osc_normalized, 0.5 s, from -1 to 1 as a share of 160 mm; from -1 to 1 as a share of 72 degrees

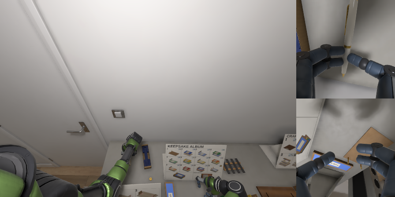R 326 -290 108, -13 22 -97, -68 -73 -7, 36, tips 0 -27 130, 12 26 130, -12 26 131. L 466 240 60, -3 -6 -100, -33 94 -4, 4, tips 0 11 128, 12 -10 130, -12 -10 130. Base. Camera 114 17 1043, 72 15 -67, 20 -98 0

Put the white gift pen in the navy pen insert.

[0.001, -0.002, -0.001, 0.000, 0.000, 0.000, 0.43, 0.000, 0.000, 0.000, 0.000, 0.000, 0.000, 0.000, 0.000, 0.000, 0.173, -0.598, 0.009, 0.015, -0.128, 0.016, 1.00, 0.000, 0.000, 0.000, 0.000, 0.000, 0.000, 0.000, 0.000, 0.000, 0.000, 0.000, 0.000]
